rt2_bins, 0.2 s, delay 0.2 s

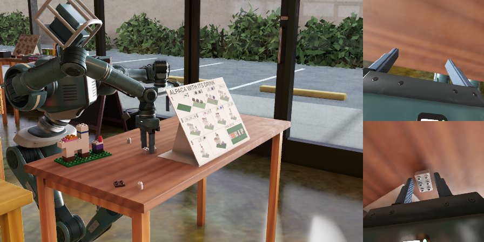R 448 38 26, 1 -1 -100, -94 35 -1, 47. L 269 351 91, -1 0 -100, 0 -100 0, 110. Base. Camera 1400 -1108 503, -55 80 -24, 82 57 1

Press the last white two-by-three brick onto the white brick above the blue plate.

0 128 128 127 128 128 128 145 128 128 128 128 128 128 0 128 128 128
